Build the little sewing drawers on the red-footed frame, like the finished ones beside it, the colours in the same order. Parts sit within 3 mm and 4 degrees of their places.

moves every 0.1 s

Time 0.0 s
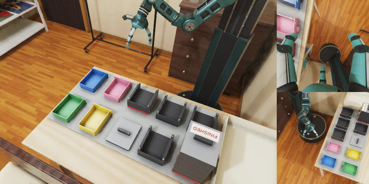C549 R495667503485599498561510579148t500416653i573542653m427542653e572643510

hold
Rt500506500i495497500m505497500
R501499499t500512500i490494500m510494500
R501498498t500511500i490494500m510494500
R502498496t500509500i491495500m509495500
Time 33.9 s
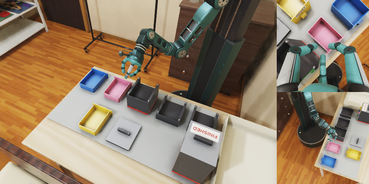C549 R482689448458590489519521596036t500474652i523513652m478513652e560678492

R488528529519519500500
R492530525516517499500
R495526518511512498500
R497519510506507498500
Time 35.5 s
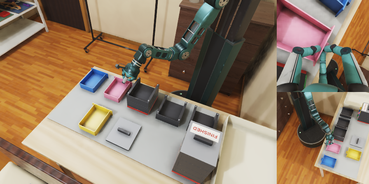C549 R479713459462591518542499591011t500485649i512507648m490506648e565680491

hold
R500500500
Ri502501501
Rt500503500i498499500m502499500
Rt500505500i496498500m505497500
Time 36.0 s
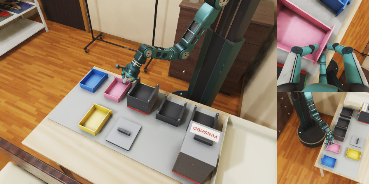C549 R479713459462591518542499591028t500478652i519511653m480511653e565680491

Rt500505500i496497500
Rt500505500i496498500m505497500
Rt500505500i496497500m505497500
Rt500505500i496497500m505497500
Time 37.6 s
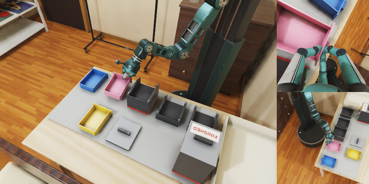C549 R479703459462591518542499591000t500489652i505503650m494504651e562679490

R510445495i481488485m524484480
R518444492500499501500i481488485m524484480
R525448488499498501500i481487485m523484480
R535459485497499501500i482487485m523483480
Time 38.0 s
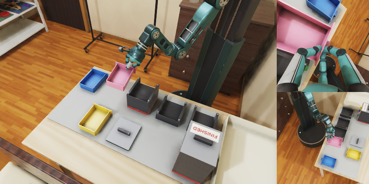C549 R486680456460590517540501592000t500489652i505503650m494504651e558675485

R543470481496500501500i482487485m523483480
R550485477500500504500i482487486m523483480
R552495475504501506500i478487482m522483481
R549504477505502506500m522483481
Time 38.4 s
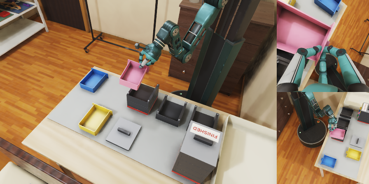C549 R506672447455588516540504592000t500489652i505503650m494504651e566677478

R541508481504503505500m522482480
R527511488m522482481
R515511494500501501500m522482481
R506509498499501500500m522482481
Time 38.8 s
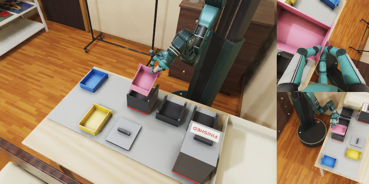C549 R519676442451585521542503591000t500489652i505503650m494504651e577681477

R502506499m522482481
Rm522482481
Rt500525484m521482481
Rm521482481
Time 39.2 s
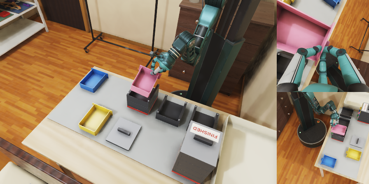C549 R519677441451585520543503590000t500489652i505503650m494504651e578681478

R500500500m521482481
R500501500499500500500m521482481
R501505499497502499500m521482481
R502509499496505498500m521482481
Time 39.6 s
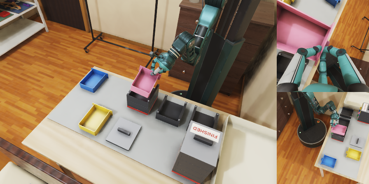C549 R519678441452586519544504590000t500489652i505503650m494504651e579682479

R502510499496505497500i478487481m520482482
R501509499496504498500i478486481m520482482
R500509500i478486481m520482482
R500509500i478486481m520481482
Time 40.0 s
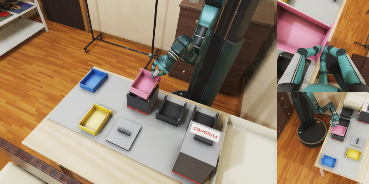C549 R520683441456588518549507587000t500489652i505503650m494504651e580683481

R500508500i478486481m520481482
R501507500i478486481m520481482
R502505499i478485481m520481482
R503504498499500499500i478485481m519481483
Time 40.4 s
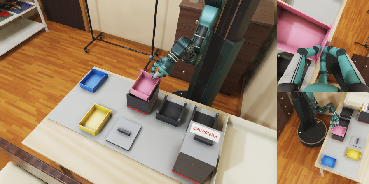C549 R521686441456588518549507587000t500489652i505503650m494504651e582684483

R502503499499500498500i479485481m519481483
R500503500498500496500i479485481m519481483
R499504501497500494500i479485481m519482483
R498505501497500494500i479485481m519482483
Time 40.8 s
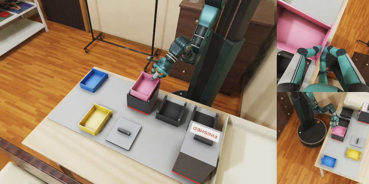C549 R521687441462591515550507586000t500489652i505503650m494504651e580683483

R497507501497500494500i479485481m519482483
R497510501497500495500i479485481m519482484
R498512502498500497500i479484481m518482484
R499514501i479484481m518482484
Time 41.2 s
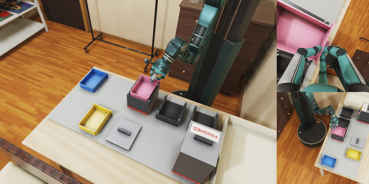C549 R520692441468594512550506586000t500489652i505503650m493504651e579684485

R499513499i479484481m518482484
R499511498i479484480m518482484
R498506496i479484480m518482484
R498503495i479484480m518482484
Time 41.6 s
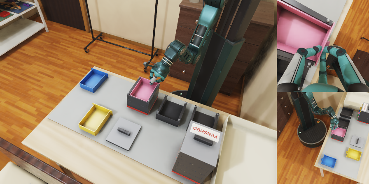C549 R519696440467594512550506586000t500489652i505503650m493504651e581685487

R498501496t501525484i479484481m517482485
R499500497t501525484i479484481m517482485
R499500498t501525484i479484480m517482485
Rt501525484i479484480m517482485
Rt501525484i479483480m517482485
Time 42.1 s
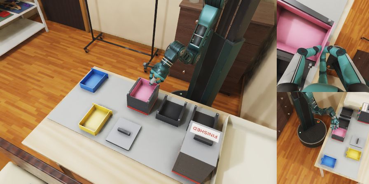C549 R519696439467594512550506586000t500488653i505503650m493504652e581684486

Rt501525484i479483480m517482485
Rt501520489i483487486m513486490
Rt500507497i494495496m504495497
R499501499t500499500i501500500m499500500
Rt500499500i501501500
Rt500498500i502501500m499501500
Rt500498499m498501499
R499500499t500495499i505503500m494504500
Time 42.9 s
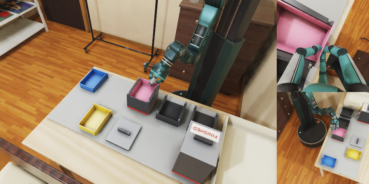C549 R519696439467594512550506586005t500486653i507504650m491505652e581684486

R500494499t500490499i513508501m487508500
R500486499t500489500i518510501m483510500
R502478499500499500500i512507502m489506501
R506475498499497501500i505503502m496502501
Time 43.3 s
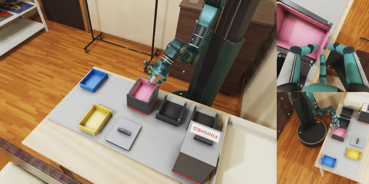C549 R519691438467594512550507587036t500474652i522513651m476514652e579683484

R518479490496492505500
R531487482493487508500
R540496474488482509500
R544503469484479508500
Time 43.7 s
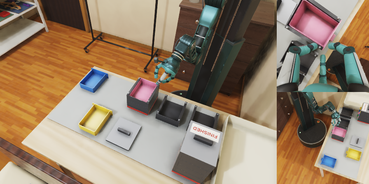C549 R528685433459591499536517592037t500473652i523513653m477514653e585685487

R543509465483478507500
R539513462483478505500
R537517459485479502500
R535519457488480500500
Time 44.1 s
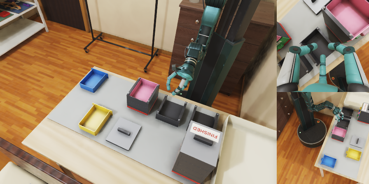C549 R548690414458582461501543590037t500473652i523513653m477513653e596689501

R531520458490483498500
R526520463491486497500
R518518474494490497500
R509516485496494498500
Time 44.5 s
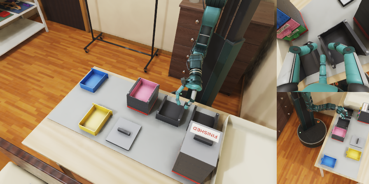C549 R560697399470577444484554583037t500473652i523513653m477513653e597689502

R503511493
R501507498499499499500
hold
R500502500
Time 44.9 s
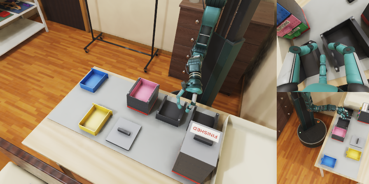C549 R561700397473577442483556581037t500473652i523513653m477513653e597689502

hold
hold
R500507501
R500516501
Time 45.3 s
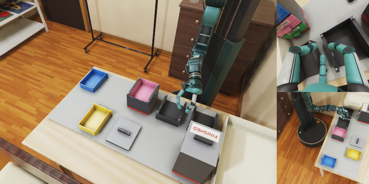C549 R561702397473577442483556581037t500473652i523513653m477513653e597689503

R500525501
R500529500
R500524501
R500514501
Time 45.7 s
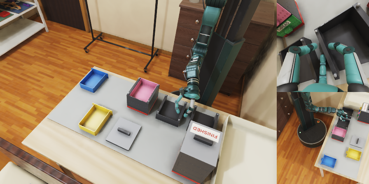C549 R561712398473577442483556581037t500473652i523513653m477513653e599689506

R500506500
hold
hold
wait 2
Rt500502500i497498500m503498500
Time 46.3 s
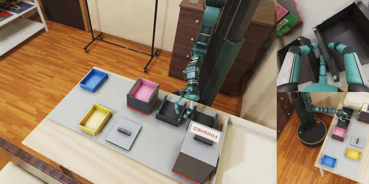C549 R561714398473577442483556581037t500473652i523513653m477513653e599689506

Rt500505500i495497500m505497500
hold
Rt500505500i495497500m505497500
Rt500505500i495497500m505497500
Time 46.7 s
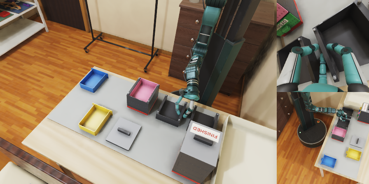C549 R561714398473577442483556581025t500479652i518510653m482510653e599689506

Rt500505500i497498499m505497499
Rt500505500i500500499m505497500
Rt500505500m505497500
Rt500500501
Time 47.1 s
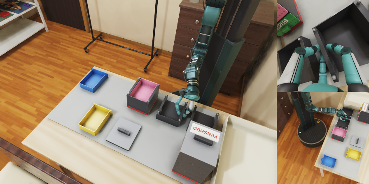C549 R561714397473577442483556581017t500485653i517510653m487507653e599689506

Rt500498500m505497500
Rt500498500m506497500
Rm506497499
Rm507496499
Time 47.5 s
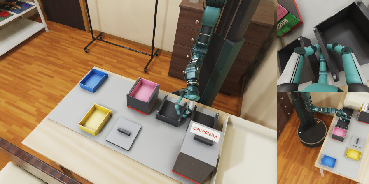C549 R561714397473577442483556581016t500483653i518511653m491505654e599689506

Rt500509496i488493494m512493492
Rt500518491i478487487m521488484
Rt500522487i470483480m527484476
Rt500516490
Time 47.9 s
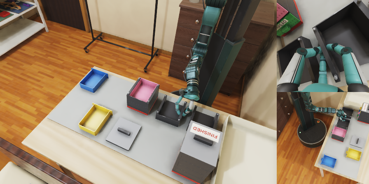C549 R561714398473577442483556581005t500493648i517510652m495503651e599689506

hold
R500499500
R500493500
R500485500
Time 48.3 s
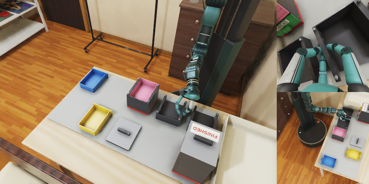C549 R561712398473577442483556581005t500493648i517510652m495503651e599689506

R499472499
R498460499
R494448498
R490443497501501500500
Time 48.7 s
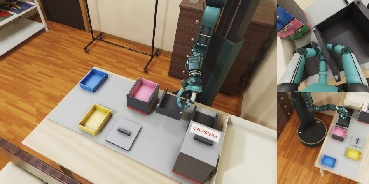C549 R559694397473577442483556581005t500493648i517510652m495503651e596689501

R483445498501502501500
R477454502502502502500
R470469509502501503500
R463483517502501504500
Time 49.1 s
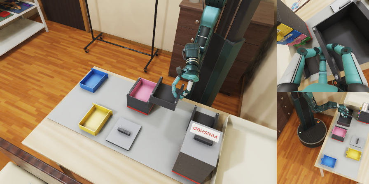C549 R548677399469577444483553583005t500493648i517510652m495503651e589686489

R455493525
R450498530500500500500
R452500530499500499500
R458499526499500499500
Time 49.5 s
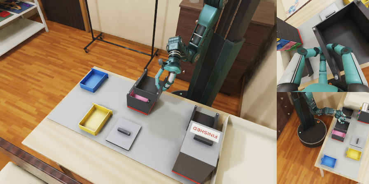C549 R530676409469577444483553583005t500493648i517510652m495503651e581685490

R470501518
R481504511501500501500
R491505505
R497504502
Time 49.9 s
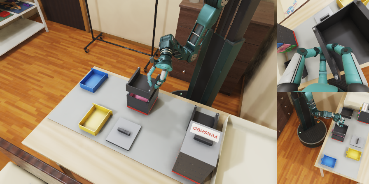C549 R521678415469577444483553583005t500493648i517510652m495503651e577685491

R500502501500500501500
hold
hold
R500500500
R500501500
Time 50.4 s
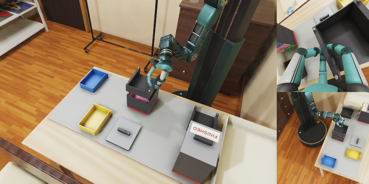C549 R520678415468577444482553583005t500493648i517510652m495503651e577685492

R501508499500501499500
R502514499500502498500
R501512500
R500507500500501500500
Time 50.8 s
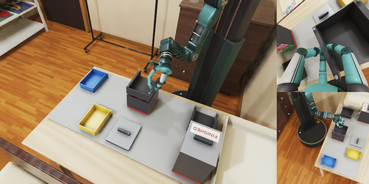C549 R521683415469577445485554583005t500493648i517510652m495503651e580686493

R500505500
R500504500
R500504500
R500505500
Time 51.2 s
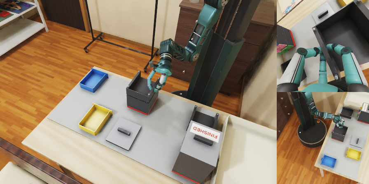C549 R521685415469577445485554583005t500493648i517510652m495503651e581686494

R500505500
R500504500
R500503500
hold
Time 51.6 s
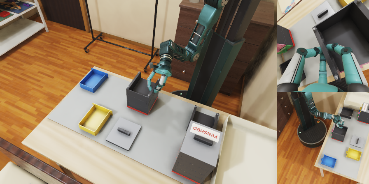C549 R521686415468577445485554583005t500493648i517510652m495503651e581686494

hold
Rt500507496i484491492m514492490
R500500500t500500501i499500500m501500500
Rt500499500i501500500m499500500
Rt500499500i501501500m499501500
Rt500498499i501500499m499501499
R500499500t500498499i501501499m498501499
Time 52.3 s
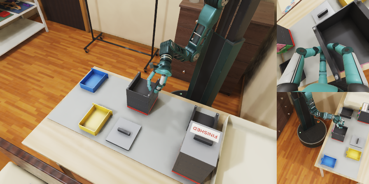C549 R521686415468577445485553583010t500491649i520511653m493504652e581686494

R500493500t500489502i507504500m488507500
R500486500t500487503i509505500m481511500
R499477500t500488503i506503500m485509501
R498471501t500493502i501501500m493504501
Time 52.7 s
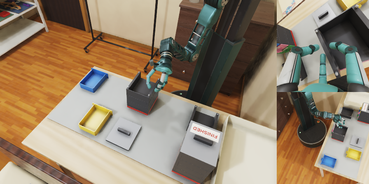C549 R521680415468577445485554583036t500478651i527516652m478513652e579685492

R493470506501503500500t500496501i498499500
R485473512502506501500i496498501
R473479522503509502500i496498500
R462485531503512503500
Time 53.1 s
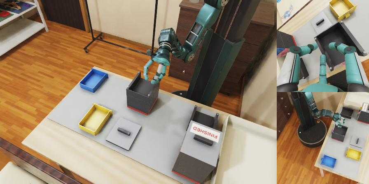C549 R514669420463578449491551585037t500474652i524514653m477513652e571682489

R455493537502515503500
R453500538502515503500
R453506537504516504500
R454510536507516504500
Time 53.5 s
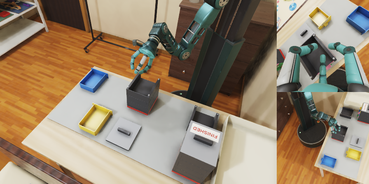C549 R496668434452578460505549587036t500474652i523513652m477513652e565680492

R454516535511516503500
R454519534514515502500
R455523533518514501500
R456525532519512501500
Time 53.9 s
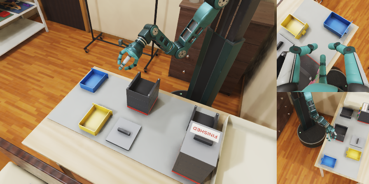C549 R476675449442580485524534591036t500474652i523513652m477513652e559678492

R457528532518510501500
R457529532517508501500
R458529532514507501500
R459529532511505501500
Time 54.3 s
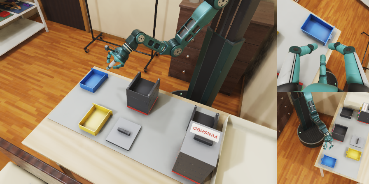C549 R455688465442579517538509592036t500474652i523513652m477513652e552673491

R464529529508503501500
R470527524505502500500
R480521515503502500500
R488514508502501501500
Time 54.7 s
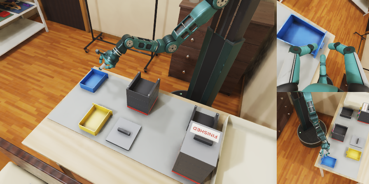C549 R442699476443578526542501591036t500474652i523513652m477513652e545668493

R495509503
R498505501
R500502500501500500500
hold
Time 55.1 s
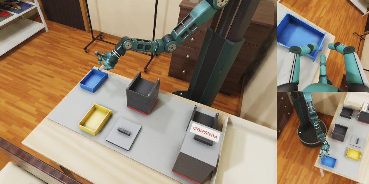C549 R440702477442577527542500591036t500474652i523513652m477513652e545668493

R500500500500500500500
hold
R500501500t500502500i498499500m502499500
R501506499t500503499i496498498m504498498
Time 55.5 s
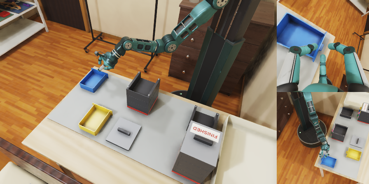C549 R440702477442577527542500591034t500475652i522513652m478513652e545668493

R501514499t500510496i487492494m513492494
R500522500t500501499i498499499m502499499
R500526500t500508497i490494496m510494496
R500521500t500496503i506503504m495503504
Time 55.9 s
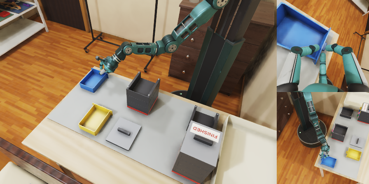C549 R440710477442577527542500591020t500480650i515509649m485509649e545669493

R501512500t500502500i497498499m503498499
R500505500t500495503i507504504m493504504
Rm495503502
R500500500i505503502
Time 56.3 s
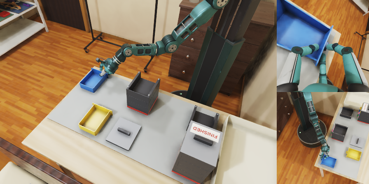C549 R440714477442577527542500591027t500478652i519511652m481511652e545669493

hold
Rt500503500i497498500m502499500
Rt500505500i496498500m504498500
Rt500506500i496498500
Rt500505500i496497500m504497500
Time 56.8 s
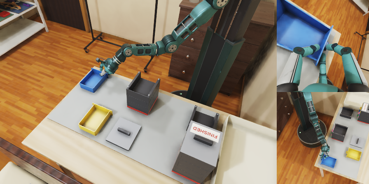C549 R441714477442577527542500591022t500482653i517510652m483510652e546669494

Rt500505500i496498500m504497500
Rt500505500i496497500m504497500
Rt500505500i495497500m505497500
Rt500506500m505497500
